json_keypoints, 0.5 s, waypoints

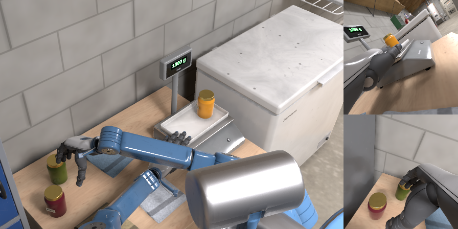R 860 -67 212, 11 33 -94, 99 -7 10, 114, tips 21 -1 177, 30 134 178, 5 134 178, -18 135 173, -39 136 151. L 694 -490 36, 18 -51 -84, -29 79 -54, 42, tips 79 -147 106, 38 -204 137, 6 -218 145, -25 -206 138, -56 -171 125. Camera -162 452 1490, 51 -54 -67, -70 -71 3
{"right": {"points": [846.1, -107.5, 324.1, 793.5, -62.7, 205.4, 926.3, -72.0, 218.3], "thumb": [21.1, -1.1, 176.9], "index": [30.1, 133.7, 178.3], "middle": [5.5, 134.3, 178.4], "ring": [-17.8, 135.0, 172.9], "little": [-39.4, 136.5, 151.3]}, "left": {"points": [672.7, -428.8, 136.9, 684.9, -465.5, 19.1, 703.1, -514.6, 52.7], "thumb": [78.9, -147.3, 105.9], "index": [37.9, -203.9, 137.5], "middle": [6.2, -217.7, 144.9], "ring": [-25.1, -206.1, 137.9], "little": [-55.6, -171.1, 125.5]}}

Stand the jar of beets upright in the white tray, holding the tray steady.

{"right": {"points": [850.6, -73.7, 307.3, 798.9, -28.4, 188.4, 931.4, -38.0, 202.1], "index": [30.0, 133.8, 178.3], "middle": [5.5, 134.5, 178.4], "ring": [-17.7, 135.2, 172.9], "little": [-39.2, 136.1, 151.7]}, "left": {"points": [673.4, -429.8, 134.8, 684.1, -465.2, 16.5, 703.2, -514.0, 49.0], "index": [38.0, -202.8, 138.2], "middle": [6.2, -217.6, 144.9], "ring": [-25.0, -201.1, 143.0], "little": [-56.3, -174.2, 120.7]}}
